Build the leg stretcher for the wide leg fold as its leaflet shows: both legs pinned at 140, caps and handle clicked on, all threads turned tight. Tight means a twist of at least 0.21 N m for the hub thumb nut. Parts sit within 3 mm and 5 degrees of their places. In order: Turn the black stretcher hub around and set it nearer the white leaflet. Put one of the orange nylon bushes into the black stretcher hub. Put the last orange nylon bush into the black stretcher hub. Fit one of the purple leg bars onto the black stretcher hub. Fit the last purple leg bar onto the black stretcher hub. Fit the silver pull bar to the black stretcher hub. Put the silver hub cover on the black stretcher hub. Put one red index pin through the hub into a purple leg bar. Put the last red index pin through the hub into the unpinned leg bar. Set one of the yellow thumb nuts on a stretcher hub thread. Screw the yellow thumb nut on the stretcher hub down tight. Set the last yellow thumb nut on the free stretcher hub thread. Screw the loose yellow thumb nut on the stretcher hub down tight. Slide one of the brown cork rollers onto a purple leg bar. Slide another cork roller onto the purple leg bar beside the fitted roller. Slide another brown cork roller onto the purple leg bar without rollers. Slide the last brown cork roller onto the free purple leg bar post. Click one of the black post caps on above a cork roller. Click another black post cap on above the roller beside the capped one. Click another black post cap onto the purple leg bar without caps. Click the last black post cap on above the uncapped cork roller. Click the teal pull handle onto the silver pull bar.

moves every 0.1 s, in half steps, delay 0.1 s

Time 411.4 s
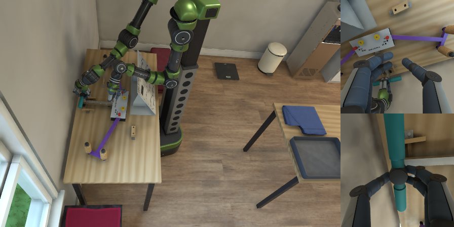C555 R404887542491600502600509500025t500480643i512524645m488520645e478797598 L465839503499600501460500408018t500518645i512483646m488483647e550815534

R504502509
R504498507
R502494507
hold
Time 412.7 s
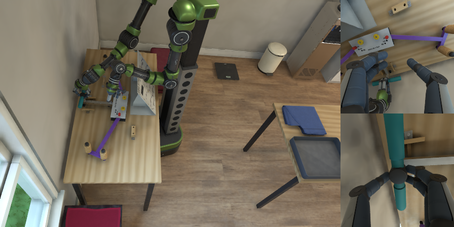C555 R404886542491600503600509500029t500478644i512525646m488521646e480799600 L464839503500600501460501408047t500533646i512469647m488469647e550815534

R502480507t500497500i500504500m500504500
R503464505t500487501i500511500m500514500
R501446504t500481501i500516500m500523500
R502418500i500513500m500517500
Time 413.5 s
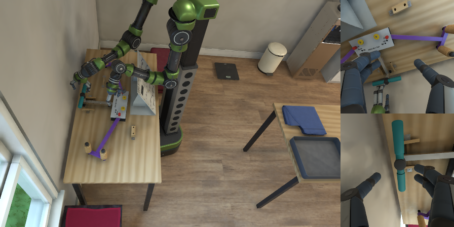C555 R404867542491600503600509499069t500457645i512542646m488543646e484803604 L464839503500600501460501408070t500544646i512457647m488458647e550815534

R503424503
R501446502
R501464502
hold
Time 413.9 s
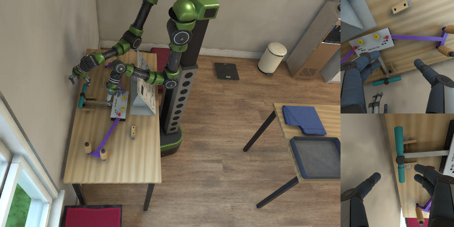C555 R404856542491600503600509499069t500457645i512543646m488543646e485803605 L464839503500600501460501408070t500544646i512457647m488458647e550815534

R502490500
hold
hold
R501498502
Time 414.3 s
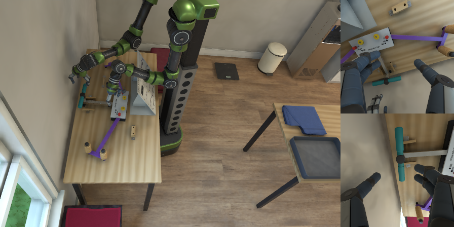C555 R404854542491600503600509499069t500457645i512543646m488543646e485803605 L464839503500600501460501408070t500544646i512457647m488458647e550815534

hold
hold
hold
L501500504
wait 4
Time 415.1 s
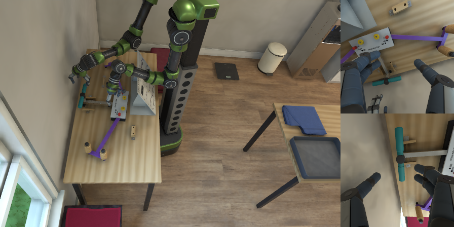C555 R404854542491600503600509499069t500457645i512543646m488543646e485803605 L464839503500600501460501408070t500544646i512457647m488458647e550815534

hold
hold
hold
hold
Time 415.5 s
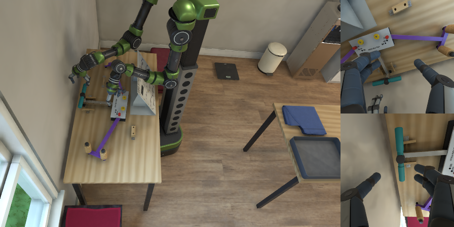C555 R404854542491600503600509499069t500457645i512543646m488543646e485803605 L464839503500600501460501408070t500544646i512457647m488458647e550815534

hold
hold
hold
hold
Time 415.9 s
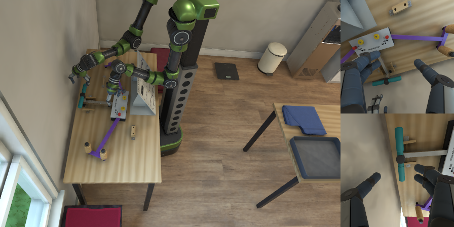C555 R404854542491600503600509499069t500457645i512543646m488543646e485803605 L464839503500600501460501408070t500544646i512457647m488458647e550815534

done
